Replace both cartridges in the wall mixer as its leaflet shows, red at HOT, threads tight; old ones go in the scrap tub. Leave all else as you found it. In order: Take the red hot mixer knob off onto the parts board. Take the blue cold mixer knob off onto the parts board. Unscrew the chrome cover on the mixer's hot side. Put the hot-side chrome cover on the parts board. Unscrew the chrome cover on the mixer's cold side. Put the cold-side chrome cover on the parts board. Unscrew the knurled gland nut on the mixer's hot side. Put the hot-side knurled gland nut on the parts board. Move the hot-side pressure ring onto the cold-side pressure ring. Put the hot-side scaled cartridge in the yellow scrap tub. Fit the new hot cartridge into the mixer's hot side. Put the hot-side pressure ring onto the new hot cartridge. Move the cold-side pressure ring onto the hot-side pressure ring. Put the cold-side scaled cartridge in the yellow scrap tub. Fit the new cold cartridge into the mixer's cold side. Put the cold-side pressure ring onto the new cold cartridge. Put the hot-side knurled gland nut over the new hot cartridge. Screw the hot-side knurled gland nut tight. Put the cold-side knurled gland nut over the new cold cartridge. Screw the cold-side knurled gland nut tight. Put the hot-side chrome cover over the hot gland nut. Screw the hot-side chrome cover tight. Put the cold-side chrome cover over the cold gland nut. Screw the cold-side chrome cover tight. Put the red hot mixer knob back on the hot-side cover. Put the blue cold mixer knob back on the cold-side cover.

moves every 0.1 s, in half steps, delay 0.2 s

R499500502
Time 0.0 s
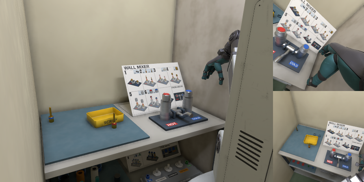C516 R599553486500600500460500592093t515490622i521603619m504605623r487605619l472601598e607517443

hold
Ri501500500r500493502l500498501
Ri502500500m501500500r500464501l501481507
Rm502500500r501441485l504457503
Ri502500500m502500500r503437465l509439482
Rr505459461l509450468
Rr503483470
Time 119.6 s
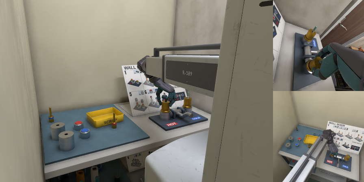C516 R542585482500600500600500499033t516522622i524570623m506571623r492531576l483531567e521532455

R498498499502388501500r500499496l501499496
R498498499502388501500t499515496r500499496l501499496
R498498496502388501500r500499496l500500497
R498498496502388501500r500499496l500500497
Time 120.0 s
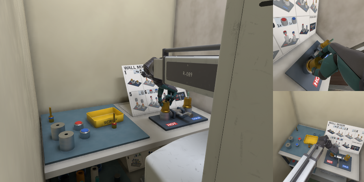C516 R542585482500600499577501564033t516522622i524570623m506571623r492530572l484530563e528532441

R499498497503388502500r500499496
R502498497503390502500i499490499r500499496l500500498
R502498497502392501500r500499496l500501498
R503498499501392503500
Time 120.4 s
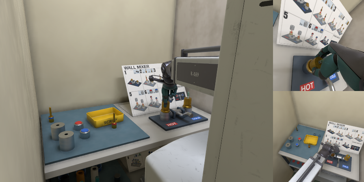C516 R541585482501600499497501600033t515523621i524571623m506572623r492528568l483530559e548532430

R503498499501390503500
R503498499501388503500t501513497m499488496r500501498
R503498499499388502500
R504498500499400502500
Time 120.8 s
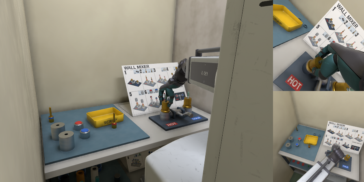C516 R542585481501600500427501568033t515523621i524570623m506572623r492528565l483531557e563532440

R504498500499414502500t501512497i499492498m500491497r499500498
R504498500499436502500t500505499i500497499m500496499r500500499
R503498502497458501500t499500500i500501500m500501500r500500501
R502498501497480501500t499499500
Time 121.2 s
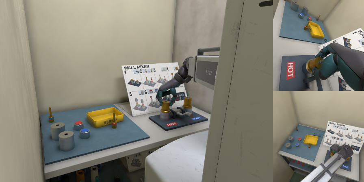C516 R542585481500600501401500513033t516522622i524570623m506571623r492528565l483531557e568532456

R502500501497496501500m500501500
R502500501498512499500t499499500i499500500m500501500
R500500500500524500500t500498500i500502500m500502500r500500499
R500500500500542500500t500494500i500507500m500506500r500500502l500500502
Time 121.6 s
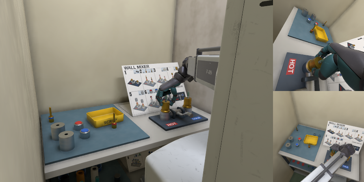C516 R542585481500600500400500505037t515521622i524572623m506573623r492529566l483531557e568532459

R499500502500562500500t500492500i500510499m500508499r500500505l500499505
R499500502500586500500t500494500i500507499m500506499r499502509l499500509
R497500501500602500500t500497500i500503500l500500505
R497500501500610500500l500501503
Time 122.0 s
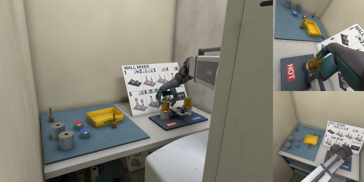C516 R542585481500600499413501549052t515514622i524581623m506581623r492529571l483530562e566532447

R497500501503612499500r499501504l500502506
R498498503503610499500
R496498502503606499500
R497498505501608498500
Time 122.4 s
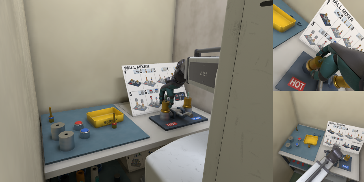C516 R542585481499600499474501597053t515514622i524581623m506582622r491531577l482532568e554532432

R497500505501610498500
R500500504501612498500
R500500504500612496500
R501498506499612497500
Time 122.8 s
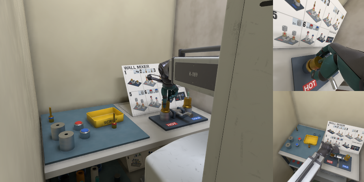C516 R542585482498600499541501591053t515514622i524581623m506582622r491531578l482532570e542532430

R500498504499612497500i499502500
R501500503498612496500t500504500i499498500m501496500
R501500503497612498500
R501500503497602498500t500504500m500496500
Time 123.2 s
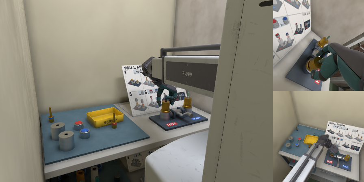C516 R542585482499600501594501533053t515514622i524582623m506582622r491531578l482532570e526532443

R501500503497588498500i500498500m500496500
R502500501497566501500i500498500m500496500
R502500501497544501500t500501500i500498500m500496500
R502500501497524501500t500502500i500497500m500496500
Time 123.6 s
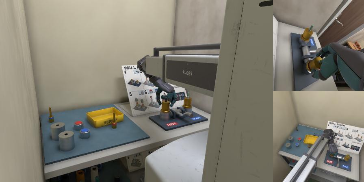C516 R542585482500600501594500466045t515518622i523579623m506576622r491531578l482532570e521532462

Rt500502500i500495500m500496500
Rt500504500i500494500m500496500
Rt500504500i500493500m500496500
Rt500499500i500493500m500501500
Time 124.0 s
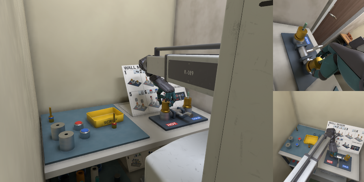C516 R542585482500600500588500452038t515519622i523574623m506571623r491531578l482532570e522532468

R499500502500498500500t500499500i500493500
R499500502500496500500t500505499i500496499m500498499
R499500502500488500500t501512498i500494499m500494499r501499497l501500498
R497500501500478500500t501514497i499492498m500493498r501499496l501499496
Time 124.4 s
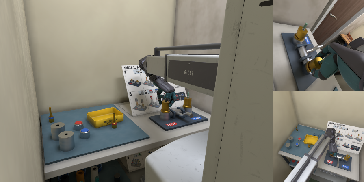C516 R543585482500600500588500453037t515519622i524570624m506572623r491531578l482532570e522532468

R497500501500460500500t501512497
R499500502500438500500t500512497i499492498m500493498r500499496l501499496
R499500502500416500500t499513497i499490498m500492498r500499496l501499496
R497500501503400499500t499514497i499489498m500491498r500499496
